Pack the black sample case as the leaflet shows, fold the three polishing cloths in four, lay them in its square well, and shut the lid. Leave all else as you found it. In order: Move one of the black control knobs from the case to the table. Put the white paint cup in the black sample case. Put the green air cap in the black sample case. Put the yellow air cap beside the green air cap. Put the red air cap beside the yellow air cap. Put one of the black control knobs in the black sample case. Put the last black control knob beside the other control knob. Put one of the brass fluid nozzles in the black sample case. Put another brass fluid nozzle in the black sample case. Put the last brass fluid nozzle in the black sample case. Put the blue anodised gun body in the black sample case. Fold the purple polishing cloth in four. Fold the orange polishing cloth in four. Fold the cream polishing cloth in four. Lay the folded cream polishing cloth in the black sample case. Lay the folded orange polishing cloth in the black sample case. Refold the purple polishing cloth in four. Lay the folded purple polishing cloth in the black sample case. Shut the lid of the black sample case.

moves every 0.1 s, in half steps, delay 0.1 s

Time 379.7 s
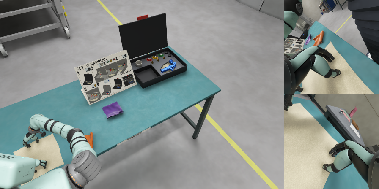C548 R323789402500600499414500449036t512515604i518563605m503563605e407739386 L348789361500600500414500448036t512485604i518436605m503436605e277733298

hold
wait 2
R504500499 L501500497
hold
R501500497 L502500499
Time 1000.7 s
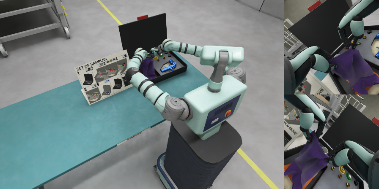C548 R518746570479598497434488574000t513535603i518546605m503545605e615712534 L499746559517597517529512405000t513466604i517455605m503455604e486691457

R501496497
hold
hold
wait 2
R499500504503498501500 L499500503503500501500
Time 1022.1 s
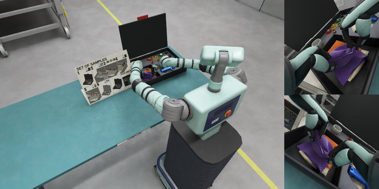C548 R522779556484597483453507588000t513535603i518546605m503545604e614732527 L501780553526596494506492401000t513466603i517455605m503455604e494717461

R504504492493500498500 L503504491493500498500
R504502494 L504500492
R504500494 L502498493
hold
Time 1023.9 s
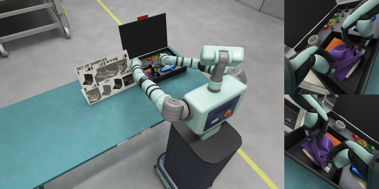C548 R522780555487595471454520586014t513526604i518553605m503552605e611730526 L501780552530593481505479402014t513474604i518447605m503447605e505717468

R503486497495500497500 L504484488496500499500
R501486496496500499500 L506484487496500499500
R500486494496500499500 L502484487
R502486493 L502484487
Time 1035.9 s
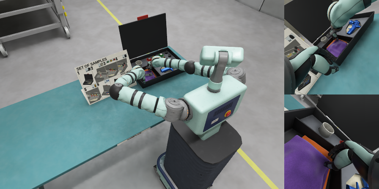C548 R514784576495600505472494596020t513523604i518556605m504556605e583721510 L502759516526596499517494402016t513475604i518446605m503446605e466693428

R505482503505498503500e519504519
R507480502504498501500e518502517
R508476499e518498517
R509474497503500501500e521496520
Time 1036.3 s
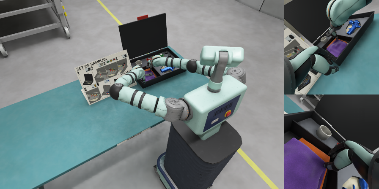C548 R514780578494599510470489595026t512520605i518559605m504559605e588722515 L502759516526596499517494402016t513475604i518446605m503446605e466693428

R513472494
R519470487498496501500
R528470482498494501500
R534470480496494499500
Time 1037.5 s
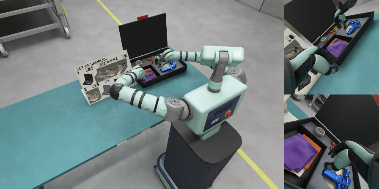C548 R532763567494600505459493591026t512520605i518559605m504559605e618721532 L502760516526596499517494402016t513475604i518446605m503446605e466693428

R533482472497490499500e537490511
R532484475495492497500
R527486479495494497500
R518490485497496499500
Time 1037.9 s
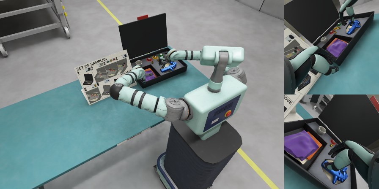C548 R538760562495600503453495588026t512520605i518559605m504559605e627719535 L502760516526596499517494402016t513475604i518446605m503446605e466693428

R511492490
R506496494497498499500
R503498497
hold
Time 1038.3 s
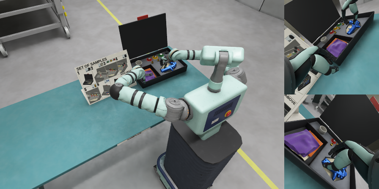C548 R541759559496600501451497587026t512520605i518559605m504559605e630719536 L502760516526596499517494402016t513475604i518446605m503446605e466693428

hold
hold
hold
R497496499
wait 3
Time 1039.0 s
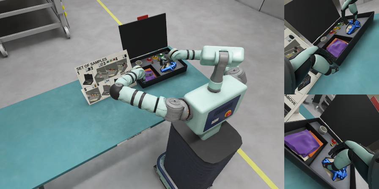C548 R540759559496600501451497587026t512520605i518559605m504559605e629718536 L502759516526596499517494402016t513475604i518446605m503446605e466693428

R515478495506492500500 L490494482503502501500
R527458491513484500500t500499500 L480490466505504503500
R532452489515482499500 L479486461507504502500
R532452489515482499500i500501500m500501500 L477488461508504504500
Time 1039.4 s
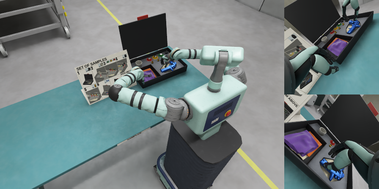C548 R543755559495600506446493584026t512520604i518559605m504559605e633717536 L500759513525597500515496401016t513475604i518446605m503446605e465693424

R530452490513482500500 L477490463508504504500
R529452492513482500500t500499500 L477490463505504503500e493490460
R529454492513482500500 L475490464505504503500e495486460
R531452492513482500500i500501500m500501500 L475490464505504503500
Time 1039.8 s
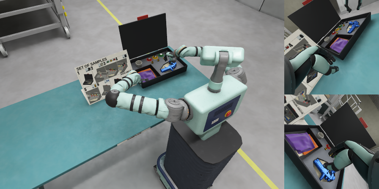C548 R549746557494599515436485575028t512519604i518560605m504560605e642712537 L495757506523597505513502401016t513475604i518446605m503446605e463691413

R533452491515482499500 L477488463507504502500
R530454490514482497500t500499500 L477488463507504502500
R530452490512482498500 L477488463505504503500
R531452492513482500500 L477490463506504504500
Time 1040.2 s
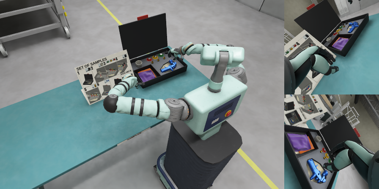C548 R556735556491596526425477561030t512518604i518561605m504561605e652707537 L488755497521597510509508401016t513475604i518446605m503446605e462689403

R531452492513482500500 L478490465508504504500
R531454492513482500500t500499500i500501500m500501500 L477490463507504502500
R531454492515482499500 L477490463505504503500
R530454490515482499500 L477488463505504503500
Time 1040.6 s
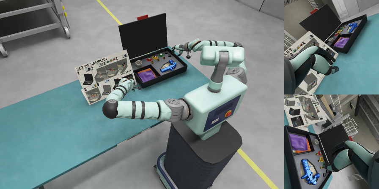C548 R562725555488594533418472549030t512518604i518561605m504561605e661701535 L483753490519597514506513401016t513475604i518446605m503446605e463687393

R531454492513482500500 L475488464505504503500
R531454492512482498500t501499500i500501500m500501500 L475490464507504502500
R531452492514482497500 L477490463508502504500
R531452492515482499500 L477490463506504504500
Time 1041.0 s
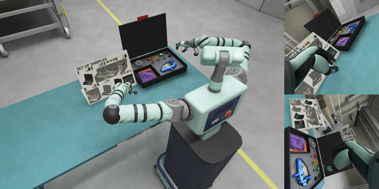C548 R569714553482589542411467532032t512517604i518562605m504562605e671695531 L477751481518597518503518402016t513475604i518446605m503446605e465684383

R531454492513482500500t500499500 L477488463505504503500
R531454492513482500500t500499500i500501500m500501500 L478490465505504503500
R529458492513484500500 L479490469505504503500
R523466494509486501500 L481490475505504503500
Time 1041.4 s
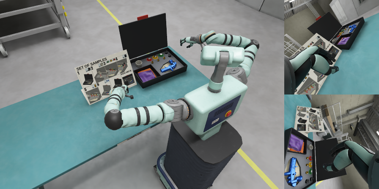C548 R575704552476584549408465515034t513516604i518563605m504563605e680689525 L472749474516596522500523403016t513475604i518446605m503446605e468682375

R518476496506490500500 L487494481
R511484496504494499500 L491496486503502501500
R506490498502496499500
hold
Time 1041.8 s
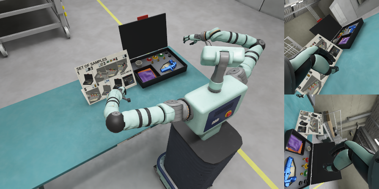C548 R579699551472581551407465506035t513516604i518563605m504563605e684685520 L468748469515596525497525403016t513475604i518446605m503446605e470681371

hold
hold
hold
B498496502
B496489506
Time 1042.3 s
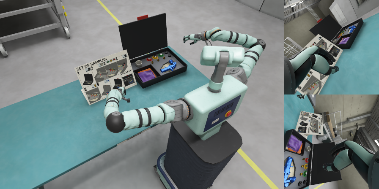C548 R579698551472581551407465505035t513516604i518563605m504563605e685685520 L468748469515596525497526403016t513475604i518446605m503446605e470681371

B493482510
L511492501 B489474514
B486466518
B484460522
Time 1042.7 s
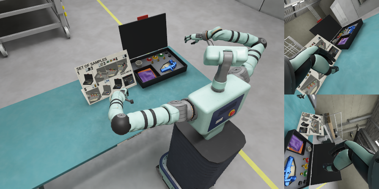C548 R582698552471581550406465502035t513516604i518563605m504563605e690685524 L474749467515596525500526403016t513475604i518446605m503446605e480681369

B482454525
B480449528
B478445530
B477441532
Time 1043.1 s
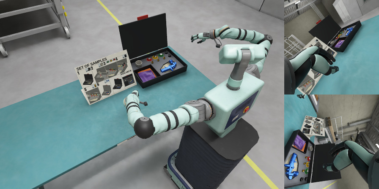C548 R593698554467581548406465496035t513516604i518563605m504563605e703685535 L490748462513596526506526404016t513475604i518446605m503446605e506681364

B476438533
B475437534
B475436534
B476436534
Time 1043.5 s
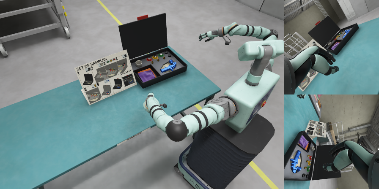C548 R610698560462581544408465485035t513516604i518563605m504563605e720685551 L518748456510596528517526405016t513475604i518446605m503446605e541681361

B476438534
B477440533
B478443530
B479448528
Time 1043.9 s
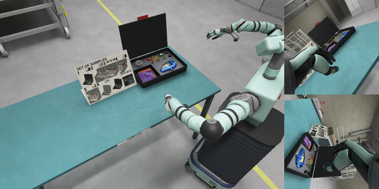C548 R623698566458581540409465477035t513516604i518563605m504563605e734685570 L541748454507596528526526407016t513475604i518446605m503446605e576681362

B481453526
B483458523
B486464519
B489471515
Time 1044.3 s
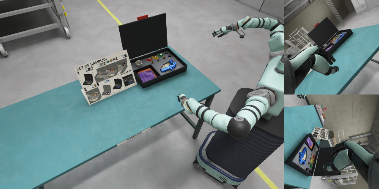C548 R635698572455581537412464469035t513516604i518563605m504563605e744685585 L563748454504596529534526409016t513475604i518446605m503446605e604681365

B491478512
B494486508
B497494504
B499496505
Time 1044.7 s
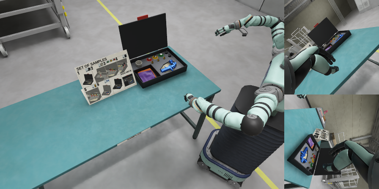C548 R641698577453581534413464465035t513516604i518563605m504563605e749685592 L575748456503596529538525411016t513475604i518446605m503446605e617681367

B499490513
B499480524
B498471535
B498463545
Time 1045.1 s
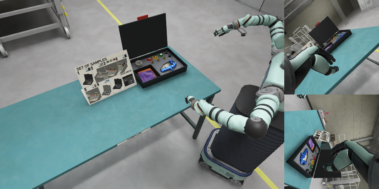C548 R637698575452581533415465461035t513516604i518563605m504563605e747685598 L576749451502595530542526413016t513475604i518446605m503446605e625681367

B498456554
B497450561
B497445567
B498442572
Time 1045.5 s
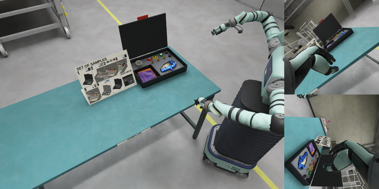C548 R633698580447581524422465448035t513516604i518563605m504563605e736685618 L593748447497596529555526421016t513475604i518446605m503446605e653681370

B498439575
B498438576
B498438576
B498440574
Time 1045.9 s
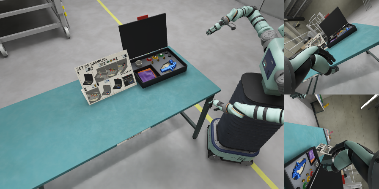C548 R623698581443581512436465432035t513516604i518563605m504563605e714685642 L614748443491596528572526436016t513475604i518446605m503446605e690681382

B498443569
B498448563
B498454557
B498461549
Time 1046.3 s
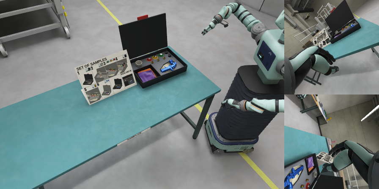C548 R614698582442581499452464420035t513516604i518563605m504563605e690685660 L635748445485596525584526453016t513475604i518446605m503446605e722681401

B498468539
B498476529
B498485518
B500494507
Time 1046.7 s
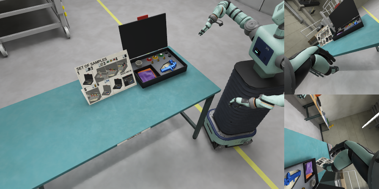C548 R608698581442581491463464414035t513516604i518563605m504563605e674685668 L646748448482596523590525464016t513475604i518446605m503446605e739681415

B502495504
B504487508
B507476513
B510467518
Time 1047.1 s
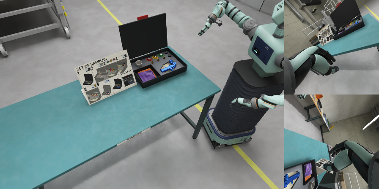C548 R607698579442581491465465413035t513516604i518563605m504563605e669685670 L648748448481596523590526466016t513475604i518446605m503446605e741681419

B513459523
B516452528
B518446531
B519442533
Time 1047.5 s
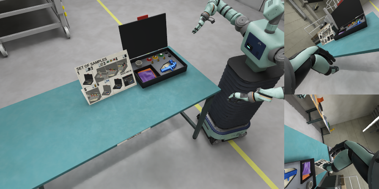C548 R595698588443581486471464411035t513516604i518563605m504563605e652685682 L646748460480596521593526472016t513475604i518446605m503446605e740681436

B520439535
B521438536
B521439536
B520441534
